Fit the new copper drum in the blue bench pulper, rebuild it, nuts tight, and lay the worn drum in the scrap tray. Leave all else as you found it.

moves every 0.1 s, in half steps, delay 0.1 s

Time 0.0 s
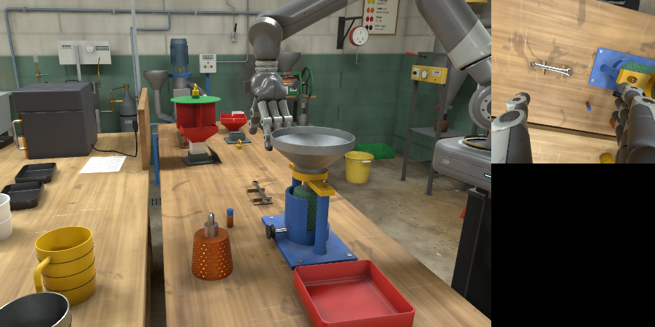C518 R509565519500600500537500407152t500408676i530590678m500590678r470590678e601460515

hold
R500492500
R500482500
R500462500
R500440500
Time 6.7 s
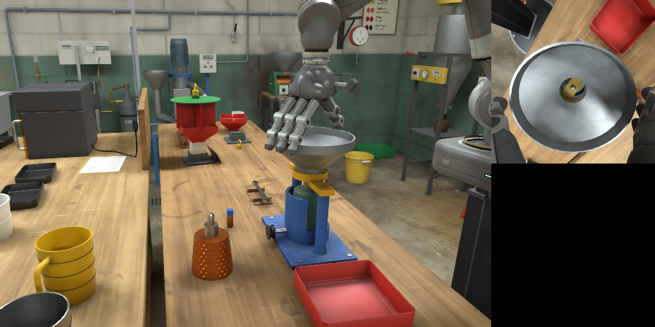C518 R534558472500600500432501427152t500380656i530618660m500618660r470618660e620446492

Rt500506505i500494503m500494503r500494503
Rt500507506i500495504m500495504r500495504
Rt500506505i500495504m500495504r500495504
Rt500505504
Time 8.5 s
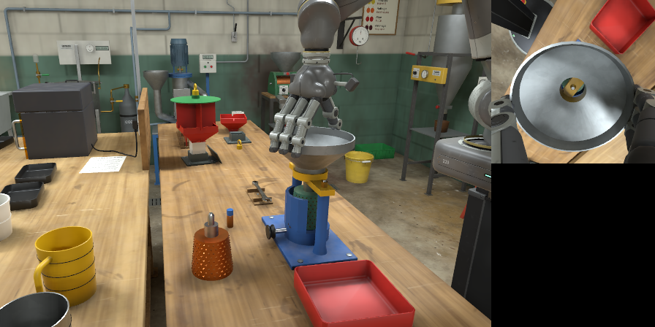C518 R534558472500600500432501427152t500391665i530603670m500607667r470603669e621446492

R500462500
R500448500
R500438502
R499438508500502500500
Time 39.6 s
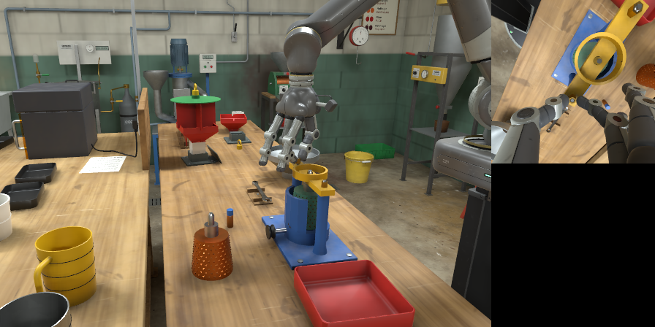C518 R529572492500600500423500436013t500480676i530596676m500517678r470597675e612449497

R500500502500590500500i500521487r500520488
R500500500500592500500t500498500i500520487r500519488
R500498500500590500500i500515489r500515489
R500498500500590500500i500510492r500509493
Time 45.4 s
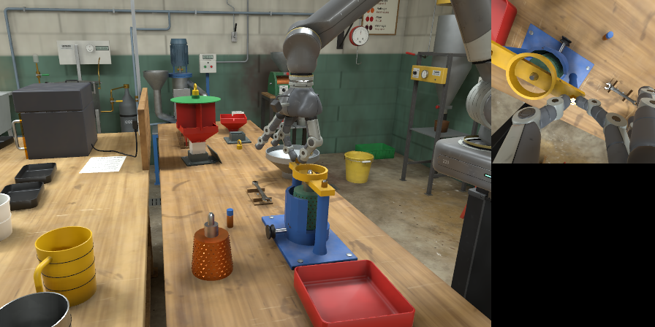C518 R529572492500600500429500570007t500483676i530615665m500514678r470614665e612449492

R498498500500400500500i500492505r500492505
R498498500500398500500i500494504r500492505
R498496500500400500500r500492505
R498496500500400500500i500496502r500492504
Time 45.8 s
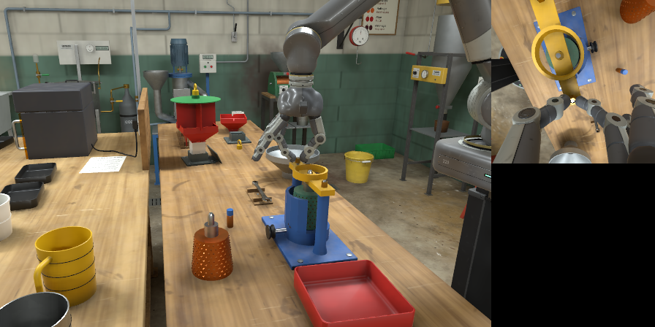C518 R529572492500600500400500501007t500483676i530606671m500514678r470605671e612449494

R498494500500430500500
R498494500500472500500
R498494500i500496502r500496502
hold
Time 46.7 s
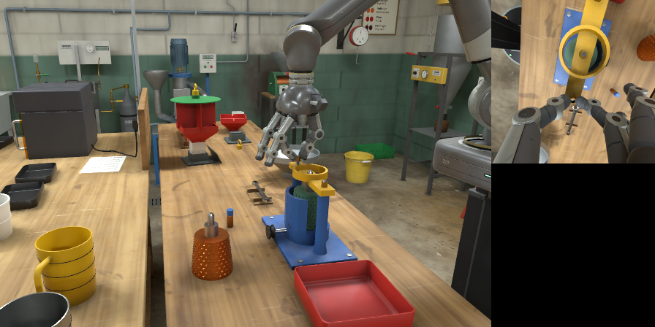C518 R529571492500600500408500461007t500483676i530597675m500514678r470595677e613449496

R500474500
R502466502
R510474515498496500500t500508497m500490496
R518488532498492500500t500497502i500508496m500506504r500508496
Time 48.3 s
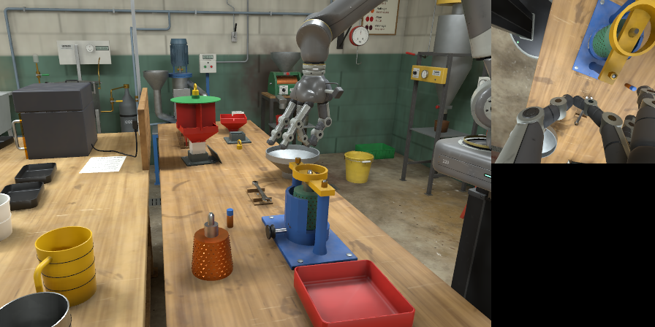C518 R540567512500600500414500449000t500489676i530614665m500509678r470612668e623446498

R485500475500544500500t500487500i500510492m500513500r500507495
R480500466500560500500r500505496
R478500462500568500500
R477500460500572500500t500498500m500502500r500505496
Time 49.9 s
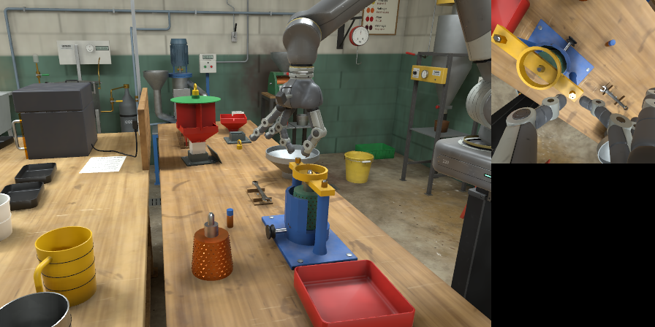C518 R529567493500600500424500564022t500476676i530624657m500522678r470619662e614448491

R500520500
R500524500
R500522500
R502514500
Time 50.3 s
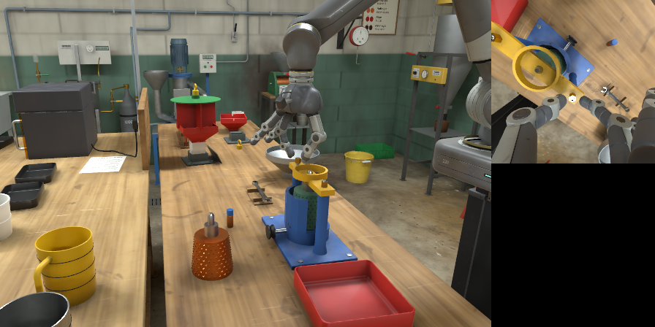C518 R529571493500600500423500564022t500476676i530624657m500522678r470619662e612449492

hold
R500500500
Rt500504500m500496500
Rm500495500
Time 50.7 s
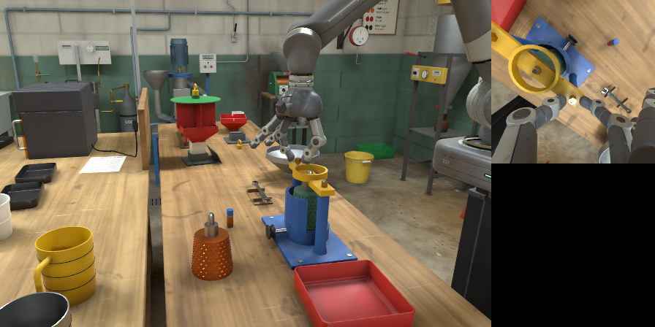C518 R529573493500600500423500564022t500476676i530624657m500522678r470619662e612449492

Rt500504500
Rt500504500m500495500
Rt500504500m500495500
Rt500504500m500495500
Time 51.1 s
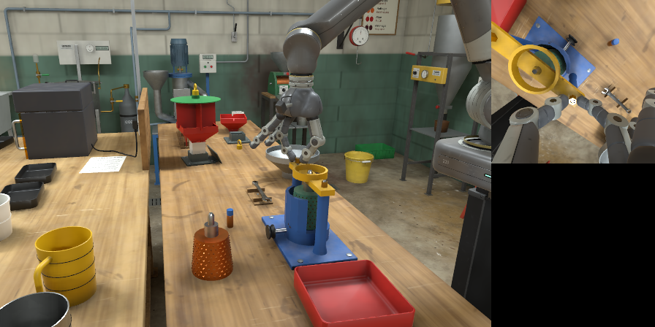C518 R529573493500600500423500564012t500481676i530624657m500516678r470619662e612449492

Rt500501500m500499500
Rt500504498i500499501m500493497r500504496
Rt500508497i500495504m500487494r500501499
Rt500511495i500491508m500483492r500497503
Rr500495504
Rt500511496i500492506m500483493r500494504
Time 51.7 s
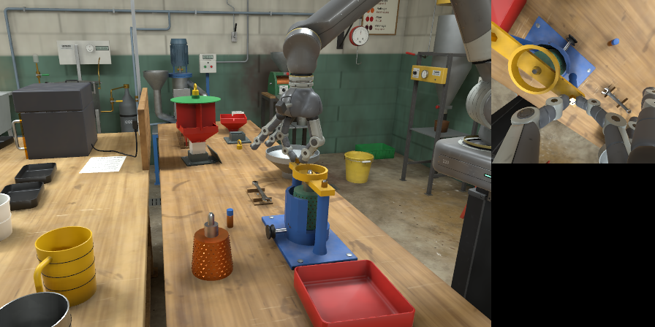C518 R529573493500600500423500564008t500482675i530618663m500513677r470616665e612449492

Ri500492506r500494504
Ri500492505r500495503
Ri500493505r500494504
R500498500500494500500i500495503r500493504
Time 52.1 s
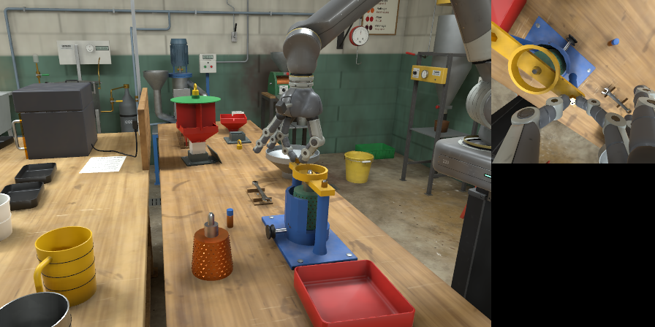C518 R529573493500600500423500564007t500482675i530610669m500513678r470609669e612449492

R500498500500462500500i500495503
R500498500500426500500i500499500
R500498498500408500500i500498501r500496502
R500498500500404500500i500497501r500496502
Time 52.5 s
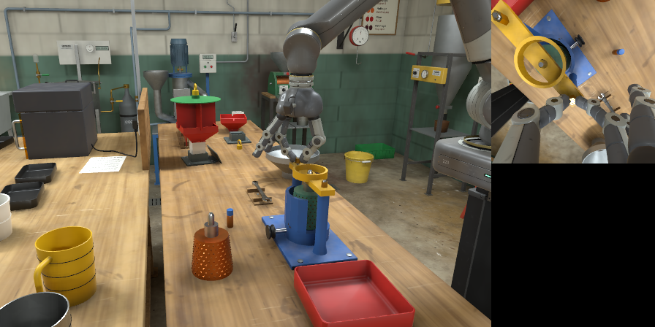C518 R529572493500600500405500531008t500482676i530604672m500514678r470602673e612449493

R500498498500404500500e502502520
R500498500500404500500i500496502r500497501
R498496504500406500500i500495502m500484493
R500496502500412500500i500495502r500497501
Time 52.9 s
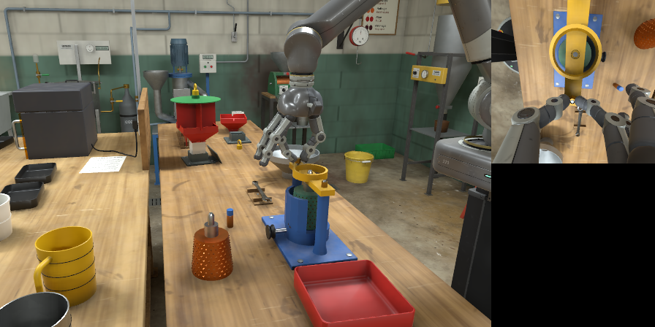C518 R529572492500600500408500460007t500483676i530600674m500513678r470598675e613449497

R500496500500444500500
R500494500i500498501r500498501
Rt500505498i500501500m500493497r500501500
Rt500501500i500505498r500505498
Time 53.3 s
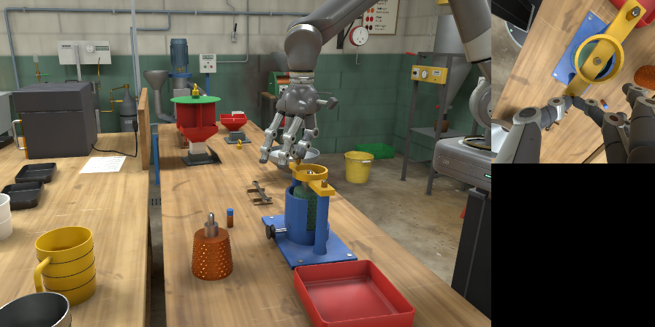C518 R529570492499600500427500431000t500488674i530596676m500508676r470596676e613449497

Ri500506497m500495498r500506497
Rt500502499m500493497r500505497
Ri500503498
Rt500499500i500507496m500498499r500507496
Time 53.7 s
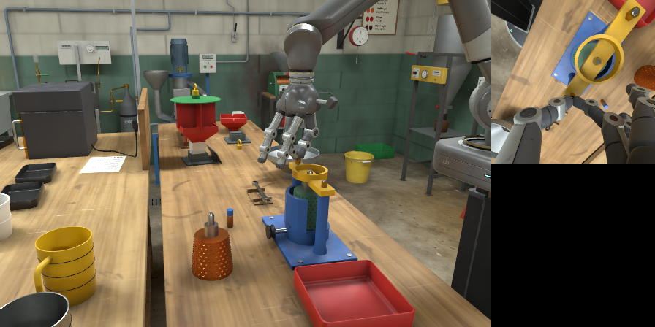C518 R529570492500600500427500432000t500488673i530602673m500508676r470602673e613449497

Rt500493502i500515490m500506501r500515490
Rt500489502i500516489m500512502r500516489
Rt500489502i500515489m500513502r500515489
Rt500492502i500510493m500510502r500510493
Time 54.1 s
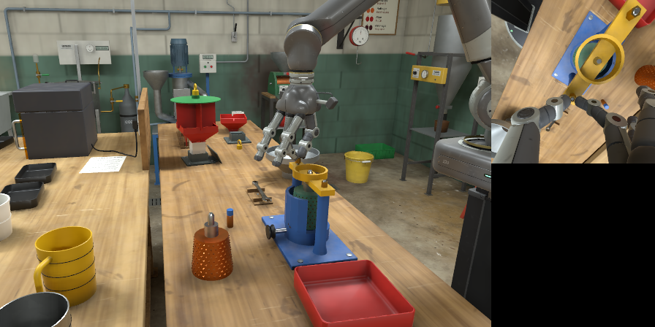C518 R529571492500600500427500432011t500481675i530616664m500516677r470616664e613449498

R500500500500500500500t500496501i500506495m500504501r500506495
hold
R500500500500508500500
R500500500500544500500i500501499r500501499
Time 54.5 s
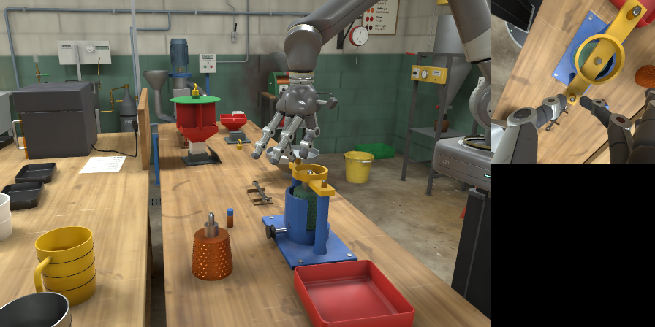C518 R529571492500600500426500432022t500476676i530624658m500522678r470624657e613449498

R500502500500582500500
R500502500500598500500
R500502500500602500500
R500502500500602500500
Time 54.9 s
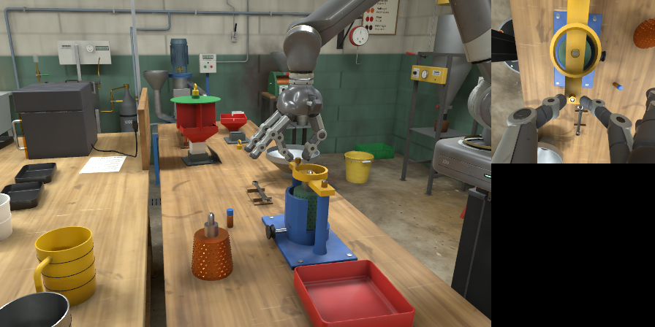C518 R529571492500600500401500487023t500476676i530624657m500522678r470624657e613449495

R500502502500602500500
R500502502500602500500
R500502500500602500500
R500502500500602500500e499498494
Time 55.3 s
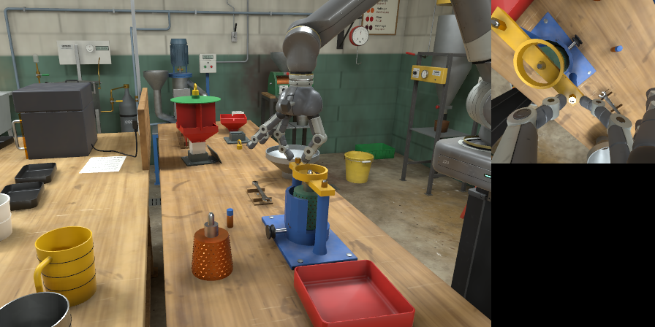C518 R529572493500600500427500569023t500476676i530624657m500522678r470624657e612449491

R500502500500602500500
R502504502500602500500
R502504500500602500500
R502502498500602500500
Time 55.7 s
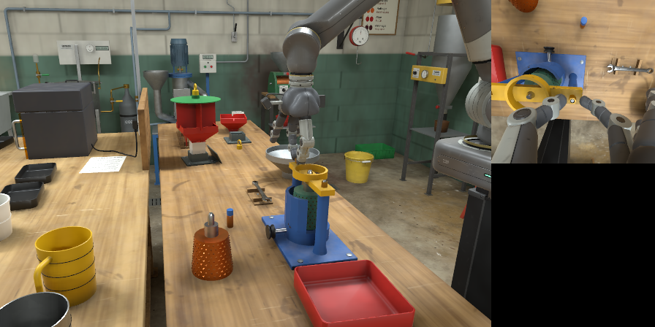C518 R529572493500600500488500599023t500476676i530624657m500522678r470624657e612449490

R500500500500600500500
R500502500500600500500
R500502498500594500500
R502502498500560500500
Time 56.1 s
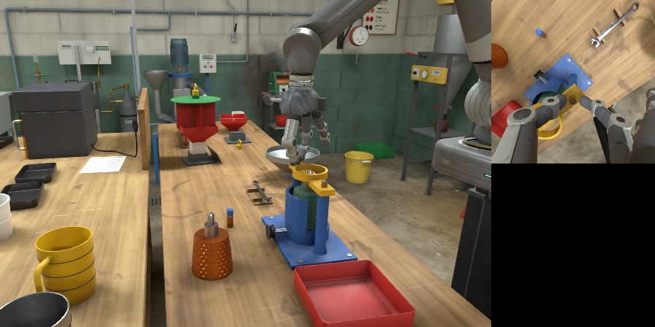C518 R530573493500600499560501580023t500476676i530624657m500522678r470624657e612449486

R502502500t500505500m500495500
Rt500506500
Rt500506500m500494500
Rt500506500m500494500
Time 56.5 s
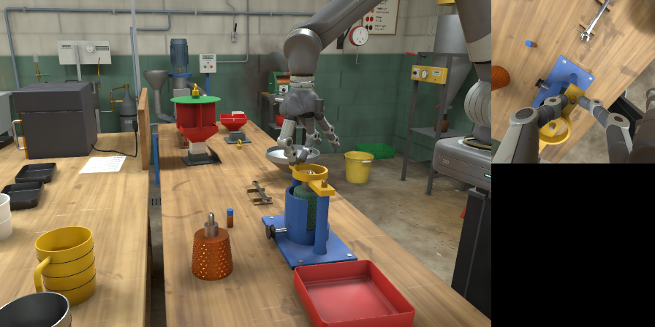C518 R530573493500600499573501568015t500480676i530624657m500518678r470624657e612449485

Rt500501500m500494500
Rt500503499m500495498
R500502500t500508497i500495504m500489495r500495504
Rt500512495i500493506m500484492r500493506
Rt500513494i500492506m500483492r500492506
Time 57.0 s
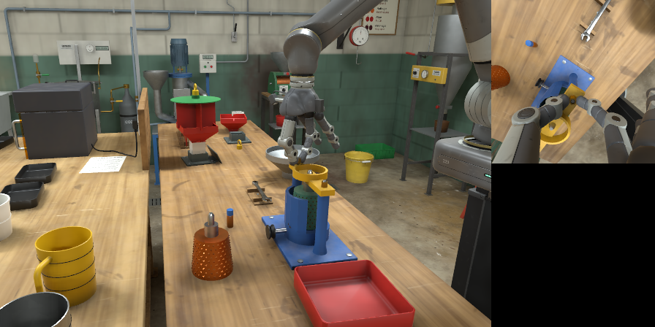C518 R530573493500600500573501568010t500482676i530622659m500515678r470622659e612449485

Rt500513495i500492506m500482492r500492506
Ri500492506r500492506
Ri500492505r500492505
Ri500492505r500492505
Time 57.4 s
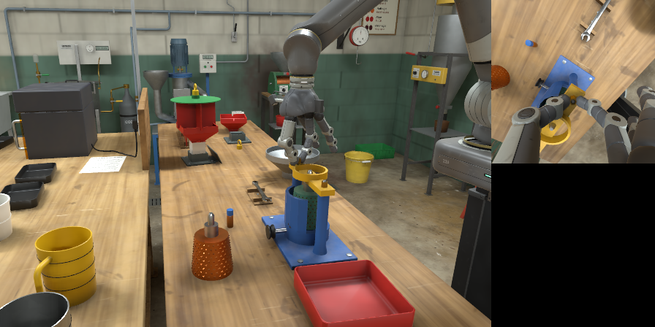C518 R530573492500600500573501568009t500483676i530614665m500515678r470614665e612449485

Ri500492505r500492505
Ri500492505r500492505
R500500502500494500500i500492504r500492504
R500500502500456500500i500492504r500491504
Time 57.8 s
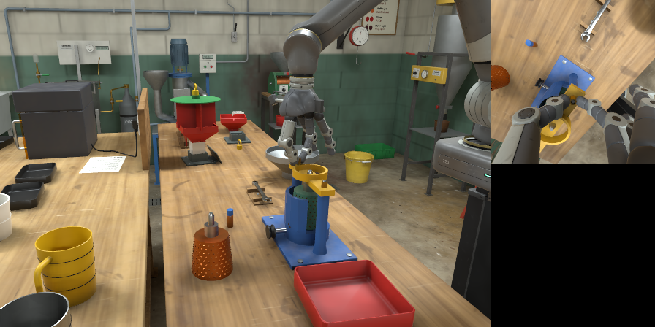C518 R530573492500600500573501569009t500483676i530603672m500515678r470603672e612449485

R500500502500418500500i500493503r500493503
R498500502500400500500
R500500500500398500500e500500520
R502500500500398500500
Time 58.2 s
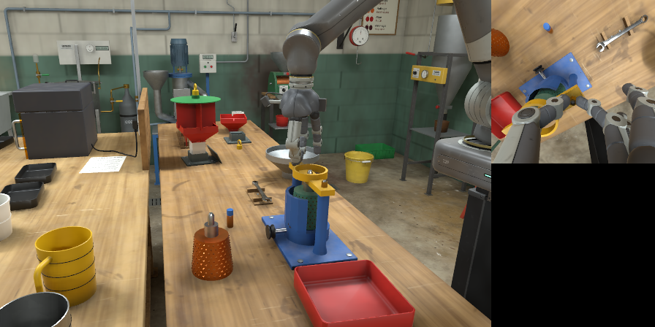C518 R529573493500600500520500598008t500483676i530595676m500514678r470595676e611449488

R500498500500396500500
R498498500500396500500
R502500500500398500500
R504500504500398500500
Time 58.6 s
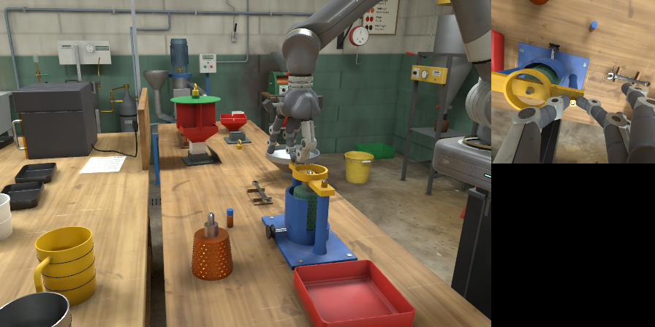C518 R529573492500600500445500583007t500483676i530595676m500514677r470595676e611449491

R504500504500398500500
R500500502500398500500
R500500502500398500500
R500498504500396500500
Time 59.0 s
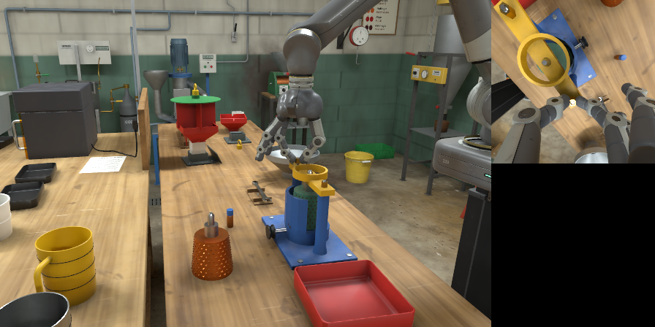C518 R529573492500600500402500520008t500483676i530595676m500514677r470595676e612449494

R499498508500398500500m500485494e502502522
R499500508500398500500e501502524
R497498506500404502500
R496500502500440500500
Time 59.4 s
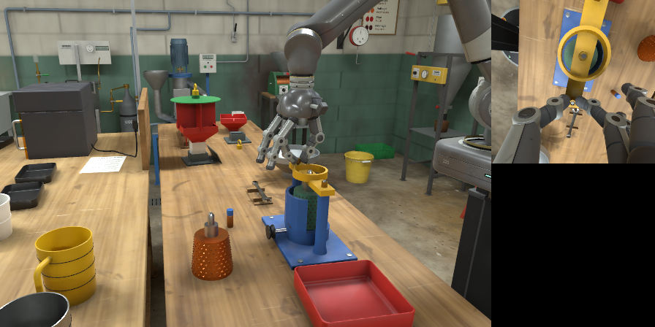C518 R530573492500600499416500445008t500483676i530595676m500514678r470595676e612449498

hold
R494500505
hold
R494500505502500502500
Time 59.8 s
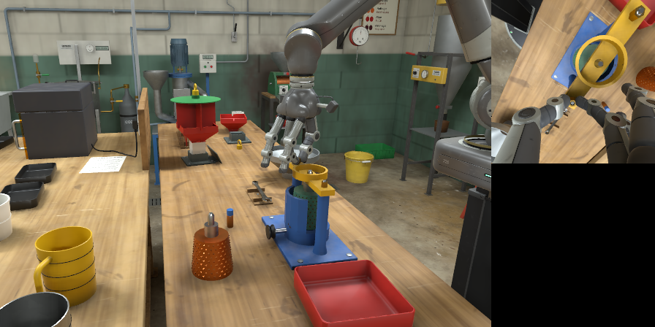C518 R530573492501600499427500432008t500483676i530595676m500514678r470595676e612450499

R494498505
R494496505
R494494505
hold
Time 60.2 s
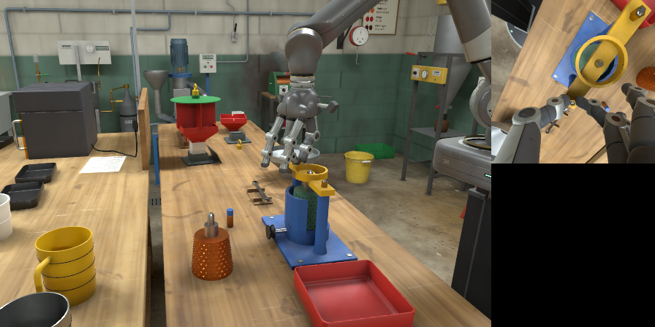C518 R530573492500600500427500431008t500483676i530595676m500514678r470595676e612450498

hold
R498494502
R500498500
hold
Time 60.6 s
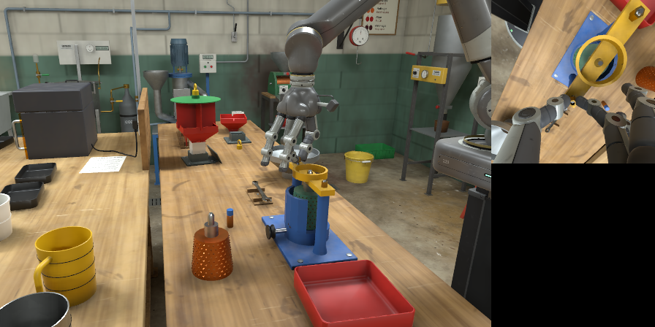C518 R530572492500600500427500431008t500483676i530595676m500514678r470595676e613449498

R500500500t500510496m500486495
Rt500507497i500499501m500491497r500499501
Rt500506498i500501500m500493498r500501500
R500498500m500492497
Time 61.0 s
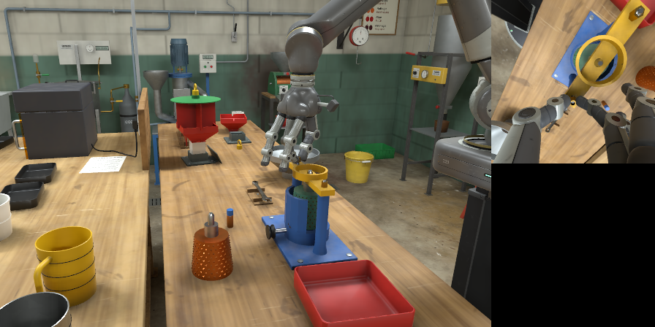C518 R530572492500600500427500432008t500483676i530595676m500515679r470595676e613449498

R500492500t500505498i500502499r500502499
R500486500i500502499r500502499
R500480500
R500476500
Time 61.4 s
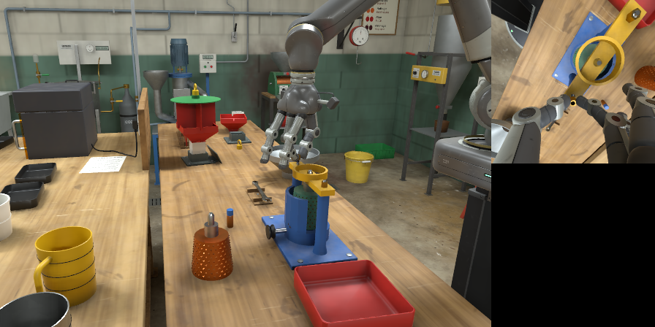C518 R530569492500600500427500432009t500483676i530596675m500515679r470596675e614448497

R500466500
R502460504
R510468517
R518486532
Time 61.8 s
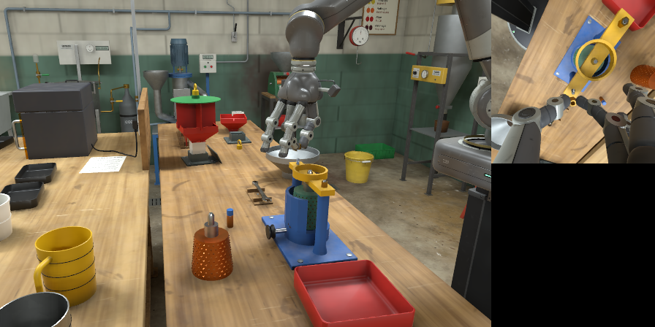C518 R530562493499600500427500432009t500483676i530597675m500515679r470597675e617447496

R530504553
R538514572
R546520585
R550520589t500507498m500490496
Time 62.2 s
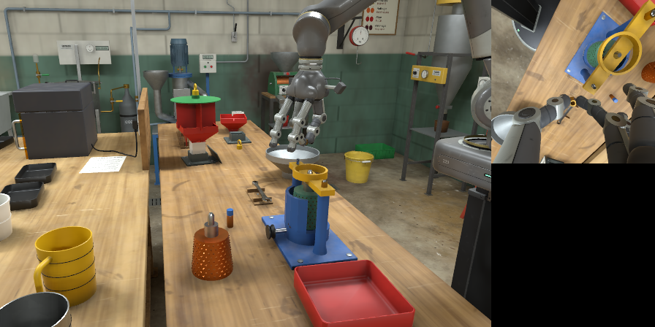C518 R537564506500600500427500432009t500483676i530597675m500515679r470597675e622446497

R550522591t500506498
R550522591t500507497i500499501m500489495r500499501
R550526591t500508497m500487495
R548530587t500509496i500498501m500485494r500498501
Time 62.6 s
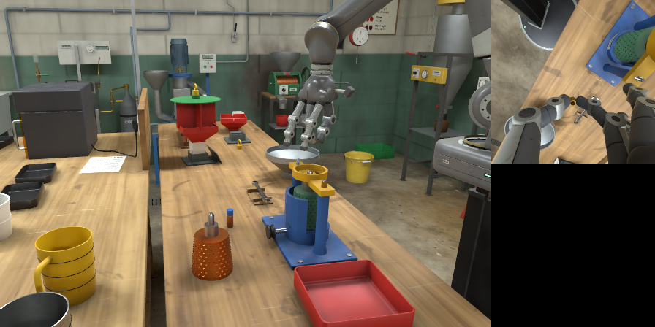C518 R550569528500600500427499432008t500483676i530596676m500515678r470596676e627445501

R543546578t500508497m500487495
R536564566t500507497m500489495
R523584544t500505498m500491496
R513598525t500507497m500489495e458528555
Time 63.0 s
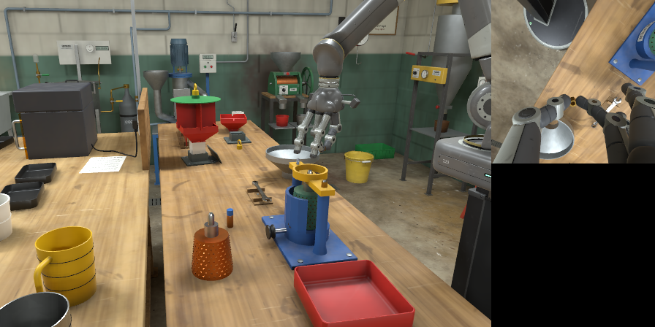C518 R557581542500600500427500432008t500483676i530595676m500515678r470595676e625446506

R505604509t500508497m500487495
R502602502t500509496m500485494
R500594498t500510496m500484493
R498582496t500511495m500482492
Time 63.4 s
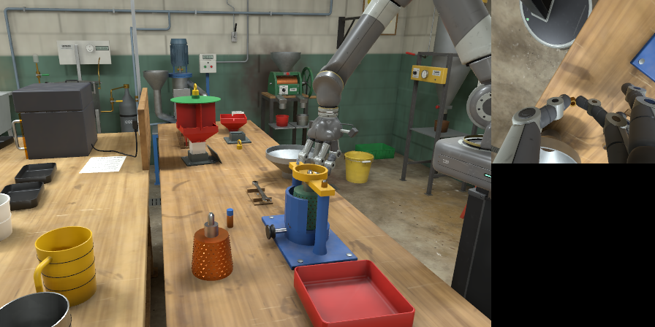C518 R559603544500600500427500432008t500484676i530595676m500515678r470595676e614454518

R498560496t500511496
R500540498
R500526500
R500518500t500509497m500485494
